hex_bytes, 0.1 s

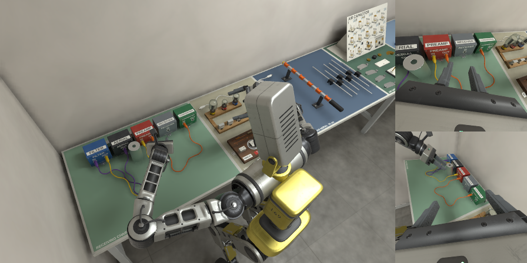R 168 853 814, -88 47 4, -14 -35 92, 110. L -159 982 711, -7 58 81, 100 0 9, 37. Base. Camera 1156, 1 79 61, 100 -1 0

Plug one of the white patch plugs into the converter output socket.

800800800800800800000800800800800800800A8B7FF80080D
